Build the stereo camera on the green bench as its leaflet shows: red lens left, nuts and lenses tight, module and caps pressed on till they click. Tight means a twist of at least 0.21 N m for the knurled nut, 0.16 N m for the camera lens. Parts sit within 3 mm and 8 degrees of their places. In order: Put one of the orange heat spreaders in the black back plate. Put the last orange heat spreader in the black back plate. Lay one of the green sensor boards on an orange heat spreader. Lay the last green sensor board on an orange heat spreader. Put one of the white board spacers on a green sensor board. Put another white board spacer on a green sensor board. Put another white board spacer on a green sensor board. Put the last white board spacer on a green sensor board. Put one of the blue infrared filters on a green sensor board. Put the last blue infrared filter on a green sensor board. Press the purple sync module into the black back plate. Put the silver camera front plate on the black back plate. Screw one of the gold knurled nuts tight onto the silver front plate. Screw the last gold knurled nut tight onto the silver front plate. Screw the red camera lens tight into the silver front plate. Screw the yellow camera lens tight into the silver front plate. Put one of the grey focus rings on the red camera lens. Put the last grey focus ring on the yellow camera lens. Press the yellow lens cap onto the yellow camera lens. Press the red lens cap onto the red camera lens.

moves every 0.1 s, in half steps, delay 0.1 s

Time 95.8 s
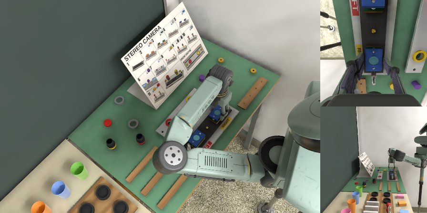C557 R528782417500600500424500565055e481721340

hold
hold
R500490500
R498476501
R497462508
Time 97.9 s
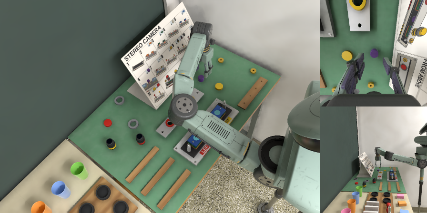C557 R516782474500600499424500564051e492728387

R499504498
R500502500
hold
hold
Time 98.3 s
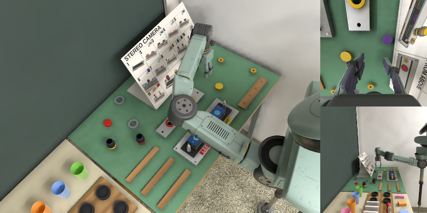C557 R516783474500600500424500565051e492729387

hold
R496498498500510500500
R493496498498524501500
R485494497498542501500
R479492497497560503500
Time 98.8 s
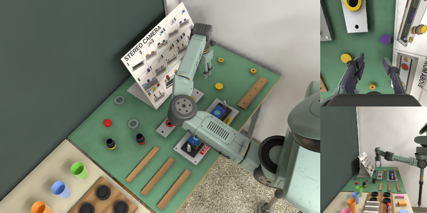C557 R515783473499600500430500571051e492729387

R474490494497574505500
R472490492497582505500
R469490492500586506500
R471492493500586506500
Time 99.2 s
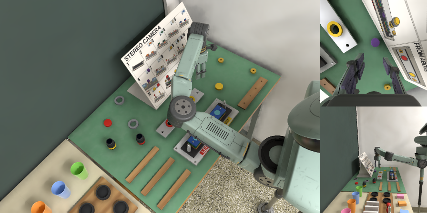C557 R510781472496600499476500597051e491730386

R471496493500584506500
R471500493501582504500
R476506497501572504500
R486512499501558504500
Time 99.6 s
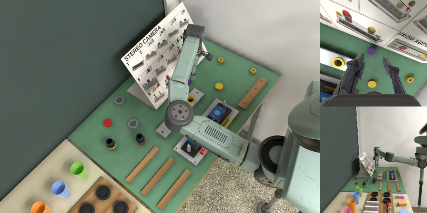C557 R503780471493600503538500592051e488731381

R494516500503536503500
R499514498501516502500
R500508500500506500500
R501504502
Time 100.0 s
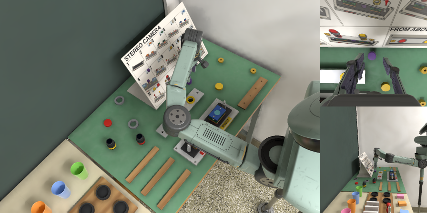C557 R502783470492599507564500577051e486733379

R500502500
hold
hold
hold
R496510498
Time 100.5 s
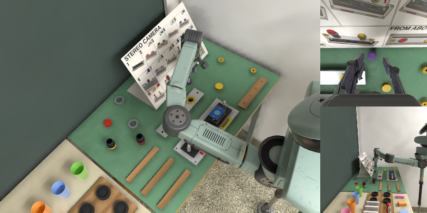C557 R502783470492599507564500576051e486733379

R492522497
R492536497
R496542498
R500532500
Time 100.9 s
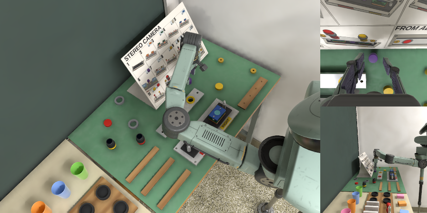C557 R500789470492599507564500577051e485737378

R502518499
hold
R500502500
hold
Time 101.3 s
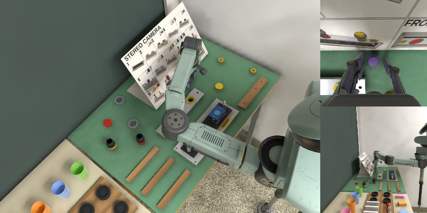C557 R500792470492599507564500576051e485738378

R500500500500500500468
R500500500
hold
hold
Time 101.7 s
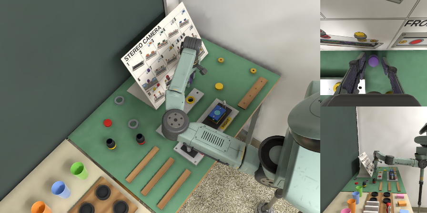C557 R500792470492599507564500577039e485738378

hold
hold
hold
hold
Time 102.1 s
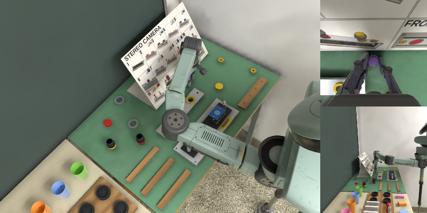C557 R500792470492599507564500577026e485738378

hold
R500500500500500500490
hold
hold
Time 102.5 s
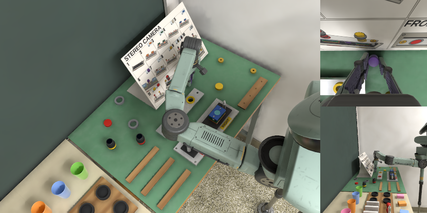C557 R500792470492599507564500577026e485738378

hold
hold
R500486500
R500472497500496500500
R504460483500480500500
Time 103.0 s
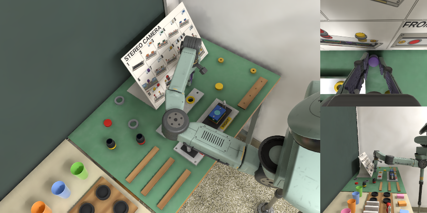C557 R500790470492599507563500577026e485736378

R508454464500464500500
R515454434500450500500
R520464409499442498500
R523474398499436498500
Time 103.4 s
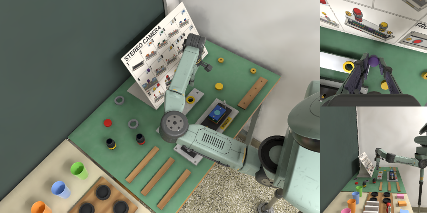C557 R503781459490599505539499592026e484731372

R524480393499434498500e486478425
R524484393497434500500
R525486391497432497500
R527488393497434497500
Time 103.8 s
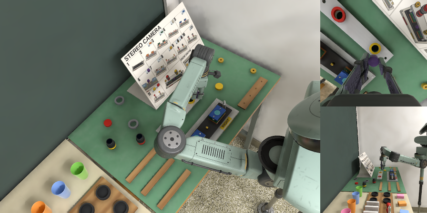C557 R508777436489599500489499599026e481725355

R525490391497434500500
R527496393497434500500
R523504401497438497500
R519518423497448497500
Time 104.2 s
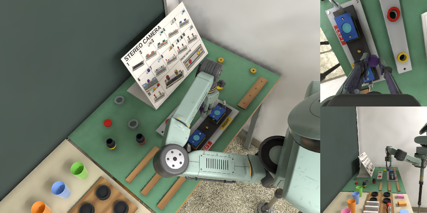C557 R514775413490599495443499582026e481719336

R512528450499462498500
R508528472499474498500
R502520490499488498500
R500514497500496500500
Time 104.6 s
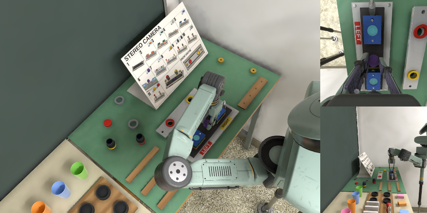C557 R516781403493599492424500565026e483718326

R500508500
hold
hold
R500500500
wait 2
R500508500
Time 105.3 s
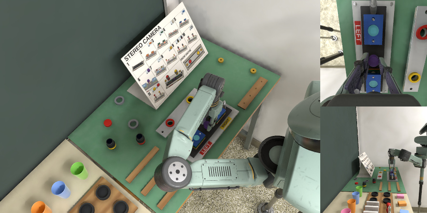C557 R516782403493599492424500565026e483719325

R499514498
R499514498
R500512500
R500512500
